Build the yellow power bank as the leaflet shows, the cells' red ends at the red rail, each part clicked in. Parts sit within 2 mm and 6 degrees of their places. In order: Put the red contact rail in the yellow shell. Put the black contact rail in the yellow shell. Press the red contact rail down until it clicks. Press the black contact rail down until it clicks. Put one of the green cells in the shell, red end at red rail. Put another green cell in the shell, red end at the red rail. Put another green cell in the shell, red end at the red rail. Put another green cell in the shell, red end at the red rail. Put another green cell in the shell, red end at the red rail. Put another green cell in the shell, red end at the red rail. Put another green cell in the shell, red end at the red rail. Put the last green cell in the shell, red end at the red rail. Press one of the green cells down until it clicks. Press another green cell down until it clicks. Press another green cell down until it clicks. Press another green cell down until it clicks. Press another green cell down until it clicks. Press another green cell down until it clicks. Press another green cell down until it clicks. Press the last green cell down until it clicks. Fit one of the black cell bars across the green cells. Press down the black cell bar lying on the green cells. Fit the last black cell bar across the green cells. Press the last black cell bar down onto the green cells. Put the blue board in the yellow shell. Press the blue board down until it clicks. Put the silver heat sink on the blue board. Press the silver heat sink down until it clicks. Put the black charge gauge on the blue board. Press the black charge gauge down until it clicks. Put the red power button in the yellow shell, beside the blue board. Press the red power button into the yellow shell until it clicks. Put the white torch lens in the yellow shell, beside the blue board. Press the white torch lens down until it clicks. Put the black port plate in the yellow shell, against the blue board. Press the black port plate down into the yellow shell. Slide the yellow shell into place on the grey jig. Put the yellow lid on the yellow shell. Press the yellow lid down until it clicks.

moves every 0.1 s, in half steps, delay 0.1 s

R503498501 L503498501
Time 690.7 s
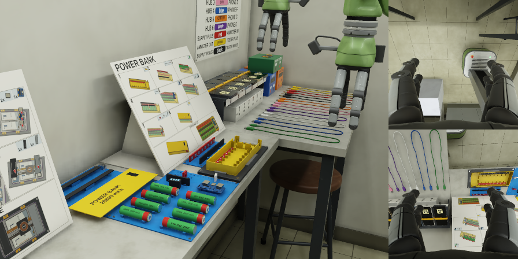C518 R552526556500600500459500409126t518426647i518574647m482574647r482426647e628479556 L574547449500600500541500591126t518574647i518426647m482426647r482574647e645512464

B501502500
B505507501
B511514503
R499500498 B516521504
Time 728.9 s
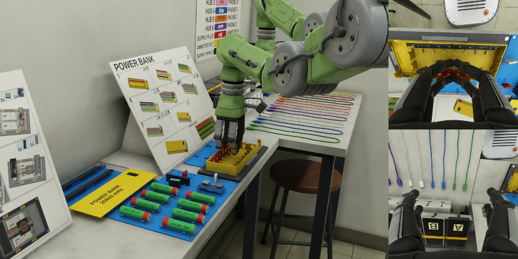C518 R551562586500600501470500405126t518426647i518574647m482574647r482425646e578513515 L520590505499600501461501408000t518507646i518494647m482494645r482506645e546523432

Lm500503500
hold
hold
L500504493t500498499m500502500r500496500
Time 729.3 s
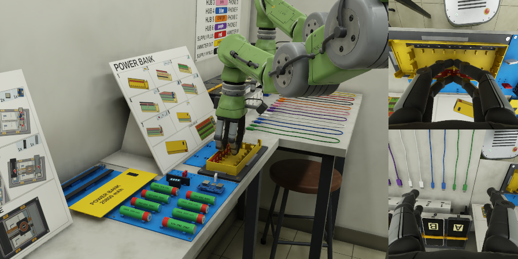C518 R551563586500600500470500405126t518426647i518574647m482574647r482425646e578513515 L520590505498600502461501408000t518507646i518494647m482494644r482507644e546524432

L504486492
L523484487
L542488480
L537498479
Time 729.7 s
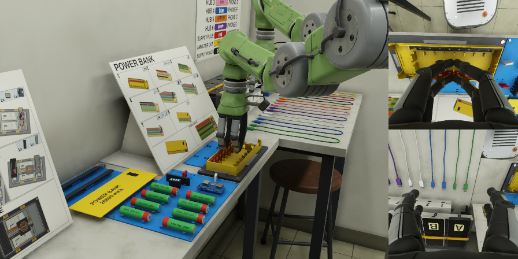C518 R551563587500600500470500405126t518426647i518574647m482574647r482425646e578513515 L523588504500600500460500408000t518507646i518494647m482493646r482506646e547524430

L516502489
L502510496
L498520501
L500524500
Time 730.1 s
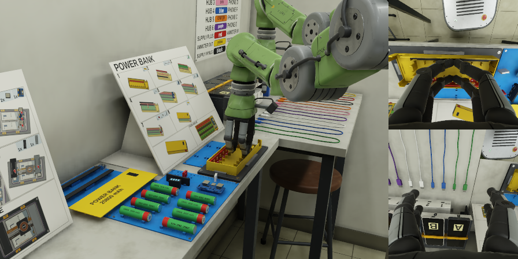C518 R551563586500600500470500405126t518426647i518574647m482574647r482425646e578513515 L527589502500600501460501408000t518507646i518495646m482493646r482506646e549525428

L501532497t500489495i500514493m500515493r500485493
L502532496t500481490i500525485m500526485r500474485
L501530494t499477488i500529481m500530481r500470481
hold
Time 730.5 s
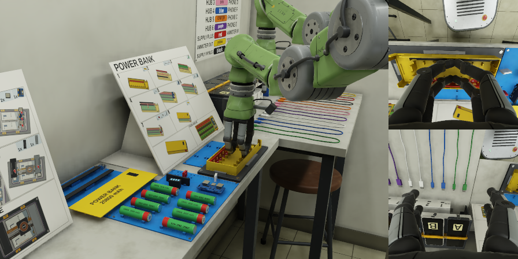C518 R551562586500600501470501405126t518426647i518574647m482574647r482425646e578513515 L526590502501600500460501408000t519507645i518497645m482495645r482505645e548525429

Lt499478489i500529482
Lt499477489
L502524496
L502516496m500530482r500470482
L500500493t499477489i500530482
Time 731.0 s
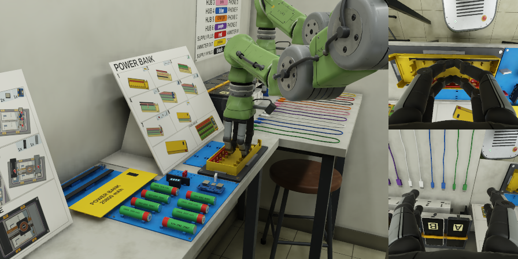C518 R551562586500600500470500405126t518426647i518574647m482574647r482425646e578513515 L526590502501600500460500408000t519506645i518497645m482495645r482504645e548525429

L496482483i500530482
L486466461t500486493i500521488m500520488r500480488
L474458438t500502498i500501496m500501497r500499497
Re500502500 L462468410t500513501i500487500m500488501r500513501e508490434
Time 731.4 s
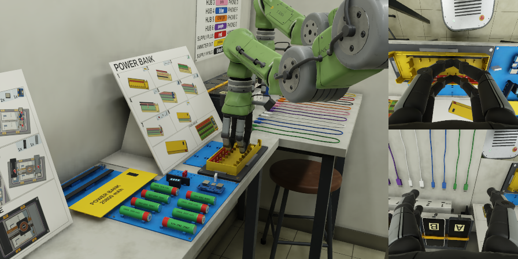C518 R551563587500600500470500405126t518426647i518574647m482574647r482425646e578513515 L525586499500600500460500408000t519505646i518495646m482495646r482504646e549525425

L452484392t500513501i500485501m500487501r500514501
L448498385
L446506382m500494501
L446512387
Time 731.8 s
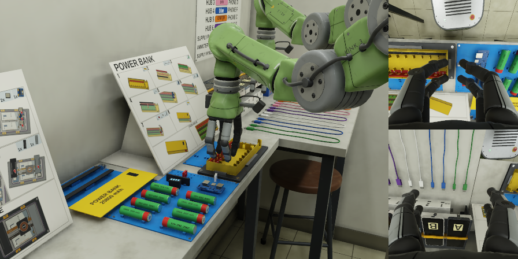C518 R551563586500600500470500405126t518426647i518574647m482574647r482425646e578513515 L513582475500600501460501408021t519519647i518482646m482482646r482518646e552524409

L450516391r500501500
L456516401
L466514419498502501500
L477512445
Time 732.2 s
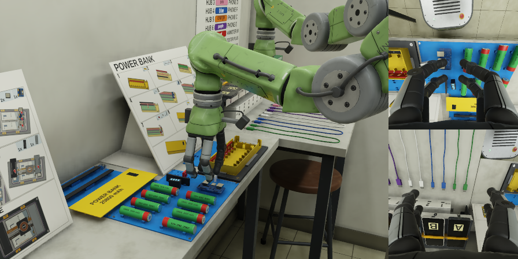C518 R551563586500600500470500405126t518426647i518574647m482574647r482425646e578513515 L504585455501600501460501408023t519519647i518481647m482481647r482519646e557524399

L487506467
L495502486
hold
hold
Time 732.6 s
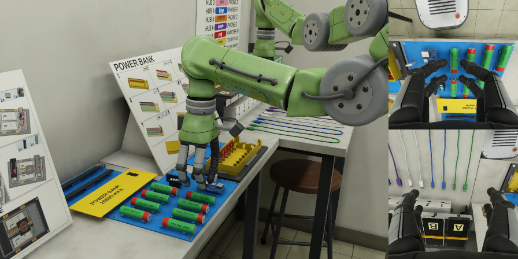C518 R551563586500600500470500405126t518426647i518574647m482574647r482425646e578513515 L501586448500600501459501409023t519519647i518481647m482481647r482519646e559524397

hold
L501500497
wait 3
L506508498491500504500
L509520496481498508500
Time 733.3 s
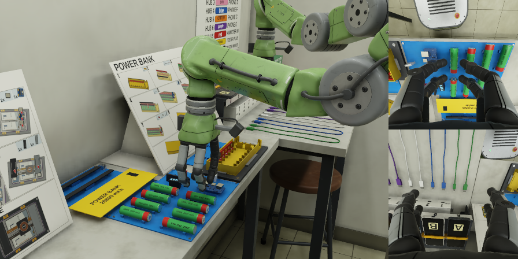C518 R551563586500600500470500405126t518426647i518574647m482574647r482425646e578513515 L501586448500600501459501409023t519519647i518481647m482481647r482519646e559524397

L509532496478498510500
L509536496480500509500
L506528498487500506500
L503518498
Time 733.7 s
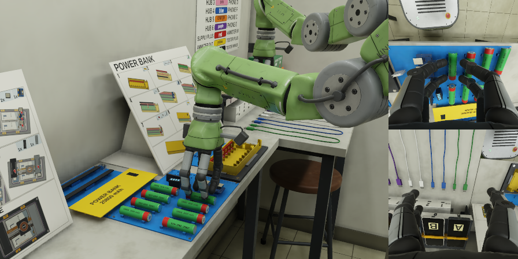C518 R551563586500600500470500405126t518426647i518574647m482574647r482425646e578513515 L502592447494599486461485409023t519519647i518481647m482481647r482519646e557526399

hold
L502502499
hold
Lt500497500i500502500m500502500r500498500
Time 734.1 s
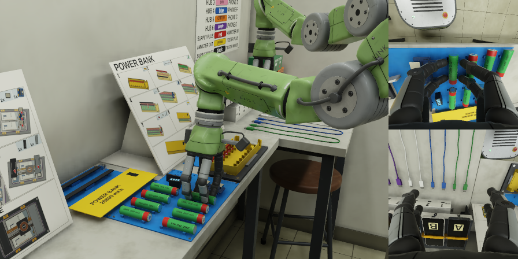C518 R551563586500600500470500405126t518426647i518574647m482574647r482425646e578513515 L502595447493598484461482410022t519519647i518481646m482481646r482519646e557526399

Lt500494500i500504500m500504500r500495500
Lm500504500
Lt500494500i500504500m500499500r500495500
Lt500498499i500501500m500501500r500499500
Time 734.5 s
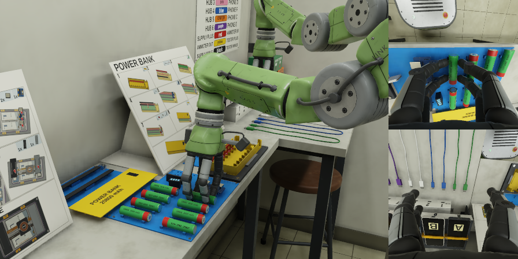C518 R551563586500600500470500405126t518426647i518574647m482574647r482425646e578513515 L502595447493598484461483410015t519515647i518484647m482483647r482515647e557527399

Lt500494498i500506498m500507498r500494498
Lt500493497i500509497m500511497r500492497
Lm500510497
Lm500508497
Li500509497m500508497r500492497
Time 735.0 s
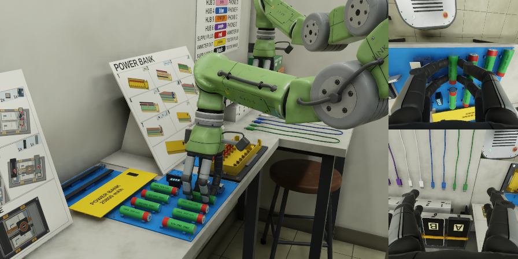C518 R551563586500600500470500405126t518426647i518574647m482574647r482425646e578513515 L502594447493598484461483410014t519514647i518484646m482484646r482514646e557526399

Lt500493497i500510496m500509497r500491496
hold
L502498496t500491496i500512495m500510497r500489496
L501490497t500490496i500514494m500511496r500488495
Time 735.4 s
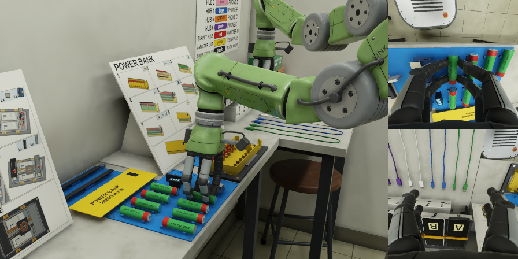C518 R551563586500600500470500405126t518426647i518574647m482574647r482425646e578513515 L502594447493598484461483410013t519514647i518484646m482485646r482514646e557526399

L503476501t500490496i500515494m500513495r500487495
L506464508t500489495i500517493m500515494r500487494
L512458528497500502500
L517460549494500502500
